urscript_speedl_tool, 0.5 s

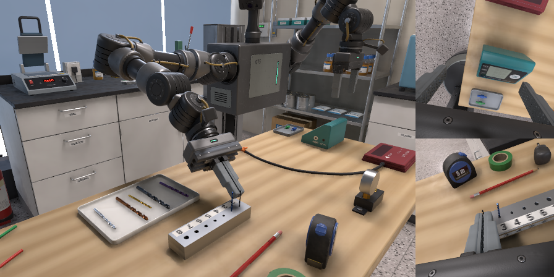R 56 288 489, 47 56 -69, -83 0 -56, 1. L 437 174 918, 0 100 0, -73 0 -69, 110. Camera 1192, 0 35 94, 100 -1 0

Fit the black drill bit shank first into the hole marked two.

speedl(in_tool([-0.006, -0.001, 0.003, 0.00, 0.00, 0.00]), a=5) # right
rq_move(249) # right
speedl(in_tool([0.000, 0.000, 0.000, 0.00, 0.00, 0.00]), a=5) # left
rq_move(0) # left
